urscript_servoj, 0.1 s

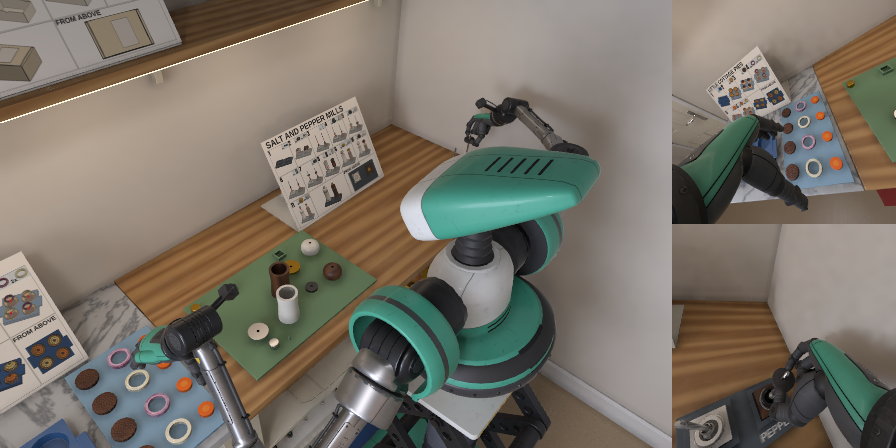R joints 35 91 -31 56 107 -51 6, 448 -731 145, 20 26 -94, 76 -64 -1, 18, tips 18 24 106, 17 69 108, 6 45 63, -10 43 56, -22 42 51. L joints -4 55 56 126 64 -108 16, 342 480 239, 0 0 -100, -96 -26 0, 96, tips 15 12 123, 21 -106 124, 4 -106 125, -13 -107 122, -28 -104 102. Torso joints 264. Base. Camera -231 654 1037, 52 -55 -65, -73 -69 0
servoj([0.6132, 1.5919, -0.5360, 0.9742, 1.8705, -0.8968, 0.1117]) # right
rq_move(208) # right
set_thumb([0.018, 0.024, 0.106]) # right
set_index([0.017, 0.069, 0.108]) # right
set_middle([0.006, 0.045, 0.063]) # right
set_ring([-0.010, 0.043, 0.056]) # right
set_little([-0.022, 0.042, 0.051]) # right
servoj([-0.0633, 0.9648, 0.9700, 2.2044, 1.1097, -1.8810, 0.2817]) # left
rq_move(0) # left
set_thumb([0.015, 0.012, 0.123]) # left
set_index([0.021, -0.106, 0.124]) # left
set_middle([0.004, -0.106, 0.125]) # left
set_ring([-0.013, -0.107, 0.122]) # left
set_little([-0.028, -0.104, 0.102]) # left
set_torso([0.264])
set_base([0.000, 0.000, 0.0000])

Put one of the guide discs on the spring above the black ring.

servoj([0.5608, 1.5727, -0.5980, 0.9617, 1.9544, -0.7993, 0.0644]) # right
rq_move(218) # right
set_thumb([0.018, 0.026, 0.105]) # right
set_index([0.017, 0.065, 0.107]) # right
set_base([0.000, 0.000, -0.0001])
